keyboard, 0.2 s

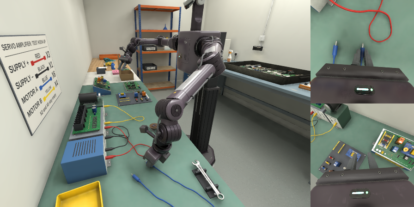R -297 279 1293, -41 74 -53, -79 0 61, 32. L -18 489 458, -31 92 23, 59 0 81, 12. Base. Camera 505, 0 43 91, 100 0 0

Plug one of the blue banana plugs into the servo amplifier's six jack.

L> a3 r18 w3 x12
